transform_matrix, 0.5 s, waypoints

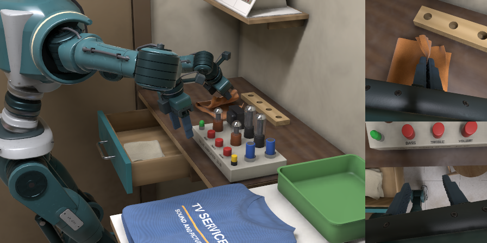R 342 -260 906, 26 3 -97, 7 -100 -1, 60. L 646 9 859, 61 29 -74, 16 -96 -24, 3. Base. Camera -286 -1537 1567, 40 82 -41, 90 -44 -1
right matrix: 0.963 0.075 0.258 0.342 0.070 -0.997 0.026 -0.260 0.259 -0.007 -0.966 0.906; gripper: 0.060
left matrix: 0.780 0.159 0.606 0.646 -0.026 -0.958 0.285 0.009 0.626 -0.238 -0.743 0.859; gripper: 0.003
base: 0.000 0.000 0.000

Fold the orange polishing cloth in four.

left matrix: 0.781 0.159 0.603 0.649 -0.031 -0.956 0.292 -0.006 0.623 -0.247 -0.742 0.845; gripper: 0.000
